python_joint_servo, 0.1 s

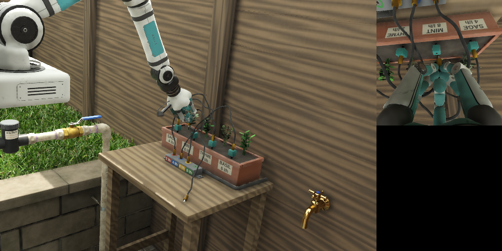R joints -4 52 100 11 -12 -39, 754 38 993, 65 0 -76, 65 51 56, 14, tips 0 -16 148, 15 -5 148, 6 4 142, 13 -17 93, -5 -5 143. Torso joints 865. Camera -270 -1042 1432, 65 69 -31, 75 -66 10
arm.servo_j([-0.069, 0.900, 1.741, 0.195, -0.216, -0.677])
arm.gripper.move(0.014)
arm.move_thumb(0.000, -0.016, 0.148)
arm.move_index(0.015, -0.005, 0.148)
arm.move_middle(0.006, 0.004, 0.142)
arm.move_ring(0.013, -0.017, 0.093)
arm.move_little(-0.005, -0.005, 0.143)
torso.move(0.865)

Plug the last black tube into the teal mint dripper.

arm.servo_j([-0.061, 0.953, 1.683, 0.194, -0.235, -0.695])
arm.gripper.move(0.016)
arm.move_thumb(0.000, -0.014, 0.147)
arm.move_index(0.013, -0.004, 0.147)
arm.move_middle(-0.008, -0.011, 0.127)
arm.move_ring(0.013, -0.017, 0.094)
arm.move_little(0.012, 0.004, 0.128)
